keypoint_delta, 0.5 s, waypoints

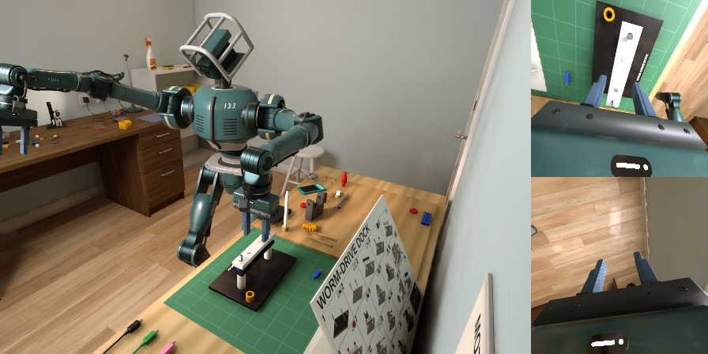R -723 343 874, -14 96 -23, -50 -27 -82, 50. L -12 498 710, 1 100 1, -86 0 51, 46. Base. Camera 637, 1 42 91, 100 -3 0

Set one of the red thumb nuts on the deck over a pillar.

R500500500 L457469526501500501501500501 B500500500
